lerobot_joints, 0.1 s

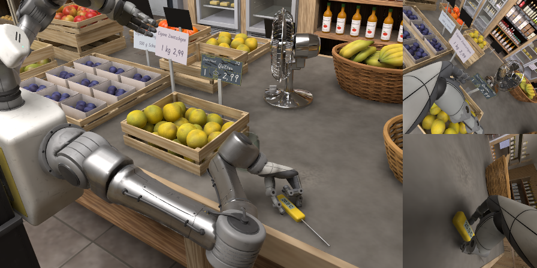R joints 8 77 -26 128 21 -100 57, 471 -568 15, -26 -53 -81, 90 -43 0, 26, tips 14 21 134, 16 80 135, 7 47 80, -11 44 72. L joints 106 52 -50 107 -105 92 -23, 565 -14 442, 47 -75 -46, -62 -65 43, 104, tips 9 10 133, 25 -112 135, 6 -113 135, -11 -113 131. Torso joints 556. Camera -335 -930 792, 66 55 -52, 61 -79 -6
{"right_j1.pos": 8.3, "right_j2.pos": 76.8, "right_j3.pos": -26.3, "right_j4.pos": 127.8, "right_j5.pos": 21.2, "right_j6.pos": -100.5, "right_j7.pos": 56.6, "right_grip.pos": 25, "right_thumb_x.pos": 13.8, "right_thumb_y.pos": 21.4, "right_thumb_z.pos": 133.9, "right_index_x.pos": 16.3, "right_index_y.pos": 79.9, "right_index_z.pos": 135.4, "right_middle_x.pos": 6.7, "right_middle_y.pos": 47.0, "right_middle_z.pos": 80.4, "right_ring_x.pos": -10.8, "right_ring_y.pos": 43.5, "right_ring_z.pos": 71.5, "left_j1.pos": 105.6, "left_j2.pos": 52.0, "left_j3.pos": -49.8, "left_j4.pos": 106.6, "left_j5.pos": -104.5, "left_j6.pos": 92.4, "left_j7.pos": -22.9, "left_grip.pos": 100, "left_thumb_x.pos": 8.8, "left_thumb_y.pos": 9.9, "left_thumb_z.pos": 133.1, "left_index_x.pos": 24.9, "left_index_y.pos": -112.5, "left_index_z.pos": 134.8, "left_middle_x.pos": 6.5, "left_middle_y.pos": -112.5, "left_middle_z.pos": 135.3, "left_ring_x.pos": -11.4, "left_ring_y.pos": -113.2, "left_ring_z.pos": 131.3, "t1.pos": 555.8}

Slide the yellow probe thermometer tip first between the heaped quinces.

{"right_j1.pos": 8.4, "right_j2.pos": 76.8, "right_j3.pos": -26.3, "right_j4.pos": 127.7, "right_j5.pos": 21.4, "right_j6.pos": -100.4, "right_j7.pos": 56.5, "right_grip.pos": 22, "right_thumb_x.pos": 14.3, "right_thumb_y.pos": 23.9, "right_thumb_z.pos": 133.9, "right_index_x.pos": 16.5, "right_index_y.pos": 75.8, "right_index_z.pos": 135.7, "right_middle_x.pos": 6.6, "right_middle_y.pos": 47.1, "right_middle_z.pos": 81.2, "right_ring_x.pos": -10.8, "right_ring_y.pos": 43.3, "right_ring_z.pos": 72.0, "left_j1.pos": 105.6, "left_j2.pos": 52.0, "left_j3.pos": -49.8, "left_j4.pos": 106.5, "left_j5.pos": -104.5, "left_j6.pos": 92.4, "left_j7.pos": -22.9, "left_grip.pos": 100, "left_thumb_x.pos": 8.8, "left_thumb_y.pos": 9.9, "left_thumb_z.pos": 133.1, "left_index_x.pos": 24.9, "left_index_y.pos": -112.5, "left_index_z.pos": 134.8, "left_middle_x.pos": 6.5, "left_middle_y.pos": -112.5, "left_middle_z.pos": 135.3, "left_ring_x.pos": -11.4, "left_ring_y.pos": -113.2, "left_ring_z.pos": 131.3, "t1.pos": 555.7}
